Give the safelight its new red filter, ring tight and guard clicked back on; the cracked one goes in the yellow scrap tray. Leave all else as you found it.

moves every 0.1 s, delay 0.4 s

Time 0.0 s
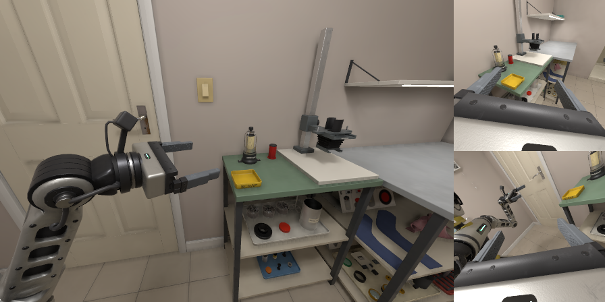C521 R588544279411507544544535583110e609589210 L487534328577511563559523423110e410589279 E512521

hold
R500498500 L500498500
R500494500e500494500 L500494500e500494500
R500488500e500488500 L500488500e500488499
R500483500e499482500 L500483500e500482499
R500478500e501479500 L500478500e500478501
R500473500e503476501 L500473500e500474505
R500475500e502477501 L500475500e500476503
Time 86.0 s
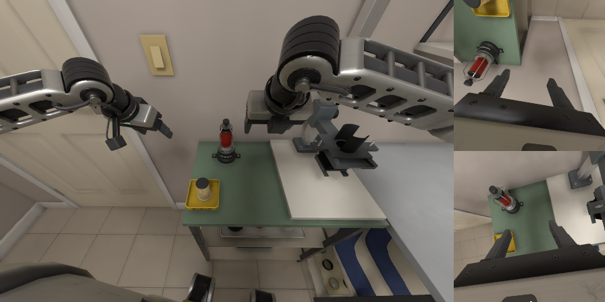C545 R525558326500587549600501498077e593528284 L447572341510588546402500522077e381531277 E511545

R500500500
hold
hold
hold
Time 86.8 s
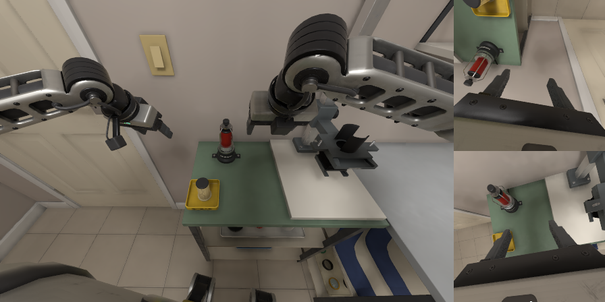C545 R526558325500587549600500498077e594528283 L447572341510588546402500522077e381531277 E511545

hold
hold
hold
hold
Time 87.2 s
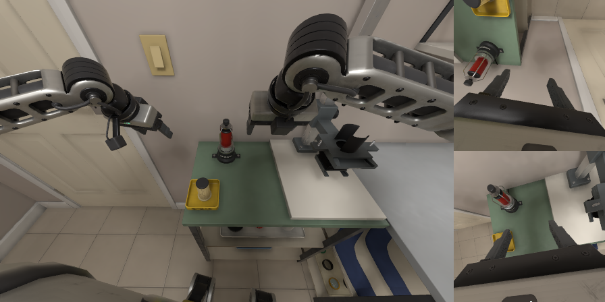C545 R526558325500587549600500498077e594528283 L447572341510588546402500522077e381531277 E511545

done
